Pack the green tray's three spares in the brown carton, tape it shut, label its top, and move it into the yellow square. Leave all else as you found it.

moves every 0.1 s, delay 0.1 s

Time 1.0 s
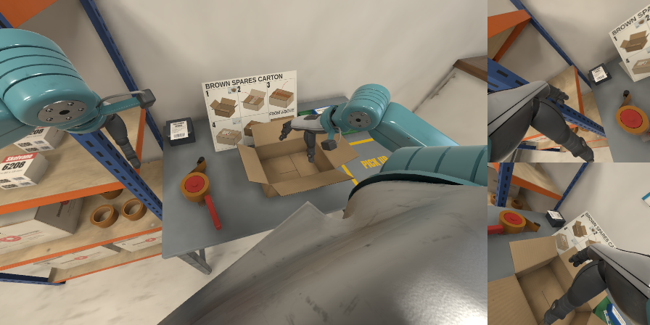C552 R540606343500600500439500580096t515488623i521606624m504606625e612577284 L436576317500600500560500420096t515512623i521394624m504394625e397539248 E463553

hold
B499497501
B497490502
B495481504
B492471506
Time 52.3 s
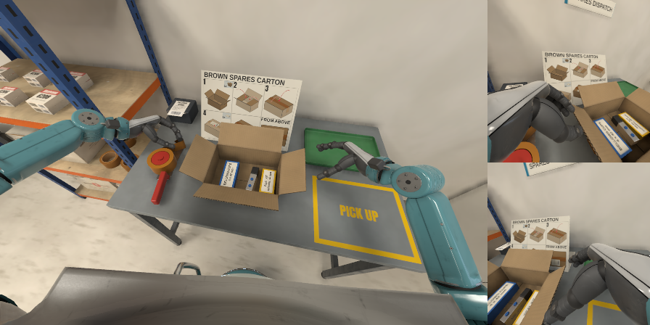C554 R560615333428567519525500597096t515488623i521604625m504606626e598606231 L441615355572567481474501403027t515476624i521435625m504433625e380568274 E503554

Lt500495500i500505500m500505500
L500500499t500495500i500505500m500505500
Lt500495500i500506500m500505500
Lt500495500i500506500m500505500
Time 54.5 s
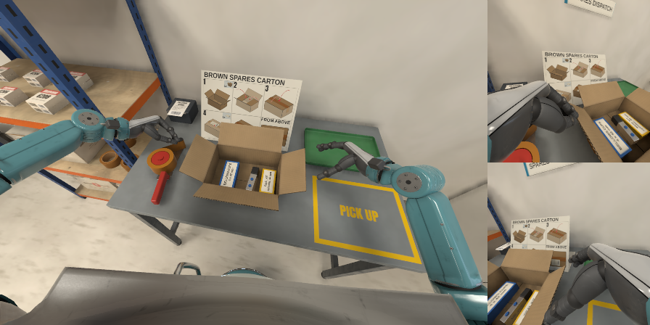C554 R560615333428567519525500597096t515488623i521604625m504606626e598606231 L441615355572567481474500403000t513457623i522450625m503450625e380568273 E503554

hold
Li500501500
Li500501500
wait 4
Lm501501500
hold
hold
Li500501500
hold
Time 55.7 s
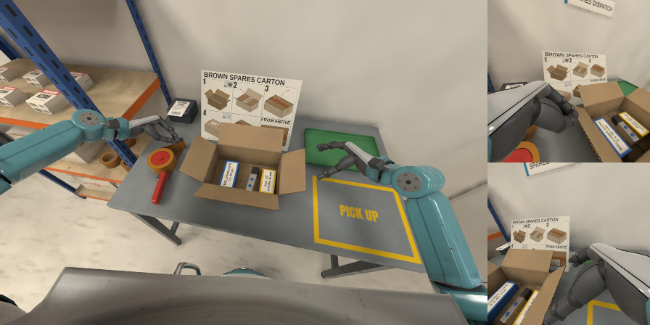C554 R560615333428567519525500597096t515488623i521604625m504606626e598606231 L441615355572567481474500403000t514457623i523449626m504450625e380568273 E503554

hold
Lt500501499
hold
hold
hold
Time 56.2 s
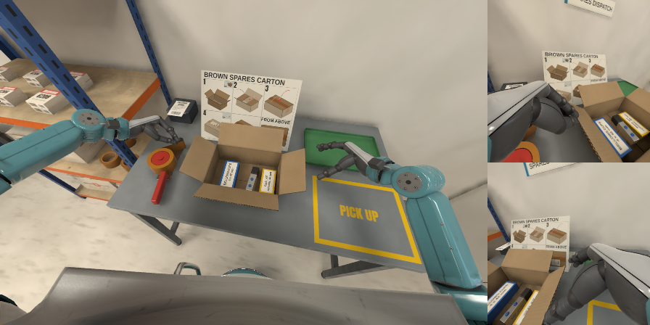C554 R560615333428567519525500597096t515488623i521604625m504606626e598606231 L441615355572567481474500403000t514458622i523450626m504451625e380568273 E503554

Lt500499500
hold
hold
hold
Li499501499
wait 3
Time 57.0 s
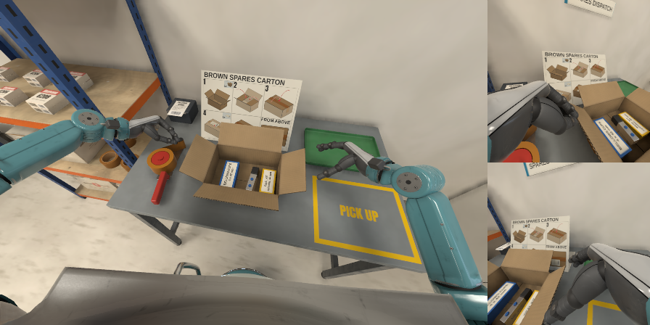C554 R560615333428567519525500597096t515488623i521604625m504606626e598606231 L441615355572567481474500403000t514458623i522449626m504451625e380568273 E503554

Li500501500
hold
hold
hold
hold
hold
hold
hold
Li499502499
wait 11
Li500501500
hold
hold
hold
Li500502499
hold
hold
hold
hold
hold
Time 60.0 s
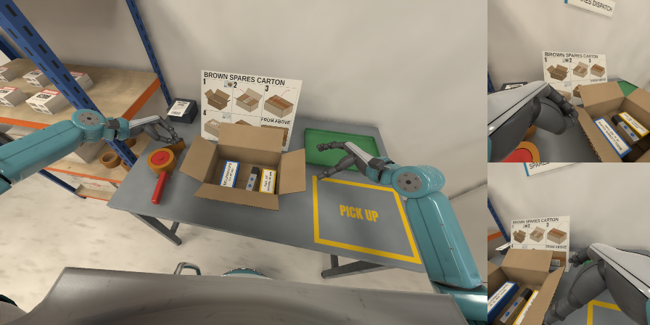C554 R560615333428567519525500597096t515488623i521604625m504606626e598606231 L441615355572567481474500403000t514458623i522450625m504451625e380568273 E503554

hold
hold
hold
hold
hold
hold
hold
hold
hold
hold
Li499502499
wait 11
Li500502500
hold
hold
hold
hold
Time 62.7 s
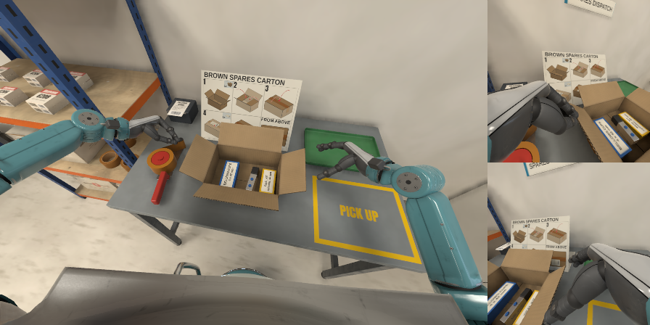C554 R560615333428567519525500597096t515488623i521604625m504606626e598606231 L441615355572567481474500403000t514458623i522450626m504451625e380568273 E503554

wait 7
Lt500498500
Li499502499
hold
hold
hold
hold
R503518499500500503500e493504493 L497518501499500497500
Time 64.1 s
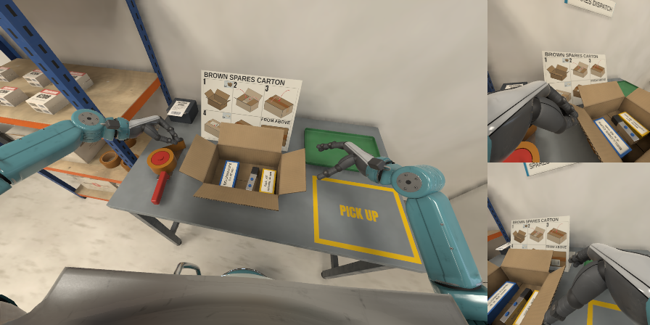C554 R560615333428567519525500597096t515488623i521604625m504606626e598606231 L441615355572567481474500403000t514458623i522449626m504450625e380568273 E503554

R505535499501500505500 L496536501498500495500i500502499
R499538500501500505500t500499500 L502539500498500495500
R491531501501500503500 L509531498499500497500
R481524503 L519523496500500498500e510512502
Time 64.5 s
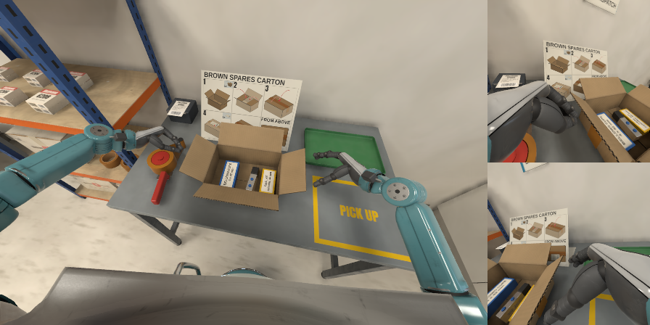C554 R559629333424562520525500597096t515487623i521604625m504606626e593609228 L442629354576562479474500403000t514458623i522449625m504450625e386578275 E503554

R474515504 L526515495
R474499505500500498500 L525499496501500502500
R478485505499500496500 L522486496501500505500
R479479504499500494500 L521478496502499506500
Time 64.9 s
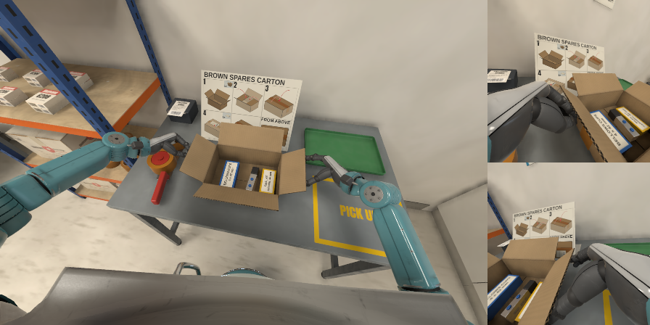C554 R549630334426564519525500597096t515487623i521604625m504606626e587612230 L452630353574564480474500403000t514458623i522449625m504450625e386577276 E503554

R477479504498500494500 L523479495502500506500t499499500
R475482505498500494500 L526482495502500506500
R472486505498500493500t502500500i500502499 L528485495502500507500
R471491505498500493500t503500500 L529491495501500507500e503479517
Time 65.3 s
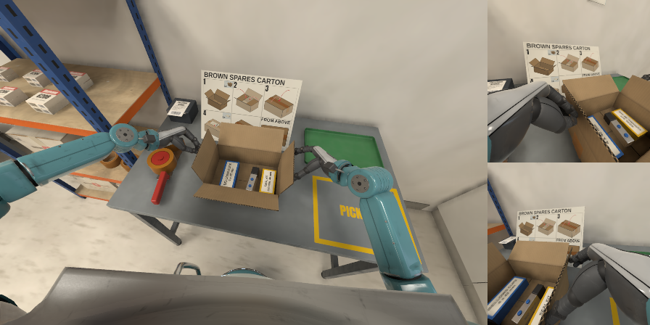C554 R537622337433573517525500597096t512487623i521604625m504606626e580613237 L464622350567573483474501403000t514458623i522449625m504450625e384569279 E503554

R470496506498500493500t504501500 L530496494501500507500t500499499
R470502506498500493500t505501501i500503499e487500517 L530502494501500507500
R471506505498501493500e497497517 L529507494502500507500
R473512505499501493500e499496516 L527512495502500507500
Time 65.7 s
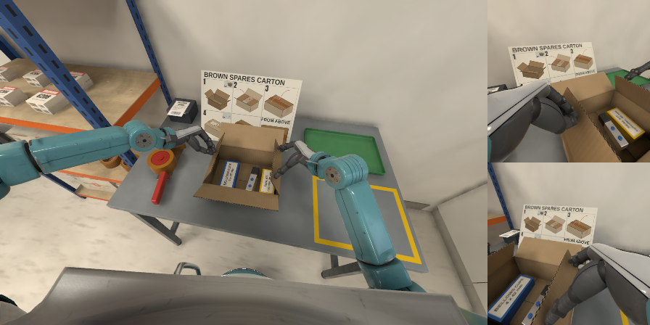C554 R526623339440579515525500597096t514488623i521604625m504606626e575613245 L475623348560579484474500403000t514458623i522450625m504450625e388564286 E503554

R475516505499500493500t504501500e497497515 L525516496502500506500
R478521504498500494500e496498513 L522522496502500506500
R482525503498500494500t504502501e498497511 L518526497501499507500i500501500
R487529502498500495500t501501501e501497508 L513529497501499506500
